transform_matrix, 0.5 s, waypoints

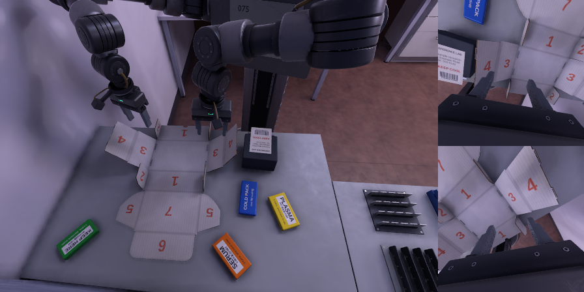R 464 -322 170, 3 2 -100, -8 -100 -3, 68. L 425 -64 172, 2 -7 -100, 32 -94 8, 70. Base. Camera 801 139 701, -51 -25 -82, -37 93 -5
right matrix: 0.997 -0.075 0.033 0.464 -0.076 -0.997 0.024 -0.322 0.032 -0.027 -0.999 0.170; gripper: 0.068
left matrix: 0.946 0.323 0.023 0.425 0.324 -0.943 -0.073 -0.064 -0.002 0.077 -0.997 0.172; gripper: 0.070
base: 0.000 0.000 0.000

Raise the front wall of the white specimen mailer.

right matrix: 0.992 -0.125 0.031 0.460 -0.125 -0.992 0.010 -0.318 0.030 -0.014 -0.999 0.169
left matrix: 0.946 0.323 0.026 0.429 0.324 -0.943 -0.071 -0.068 0.001 0.076 -0.997 0.171
